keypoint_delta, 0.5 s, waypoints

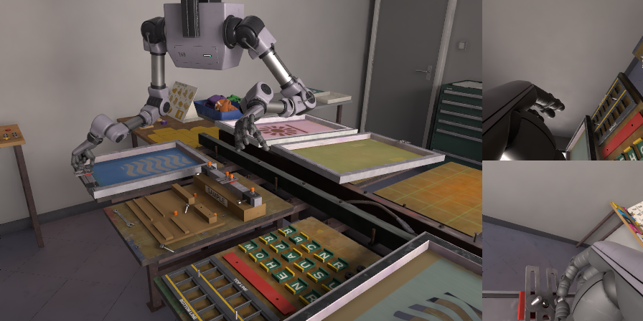R -678 628 1501, 2 100 0, -100 2 -1, 0, tips 15 36 108, 22 55 109, 5 44 70, -11 41 62, -27 37 56. L 37 386 1099, 29 74 -61, 71 26 65, 96, tips 15 12 123, 26 -105 124, 5 -106 125, -16 -106 122, -40 -102 103. Base. Camera 668, 0 36 93, 100 0 0

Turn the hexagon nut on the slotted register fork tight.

R504501500493501488503500515t502507497i500493496m500500496r500501496l500502496 L500500500500500499500500499 B500501500
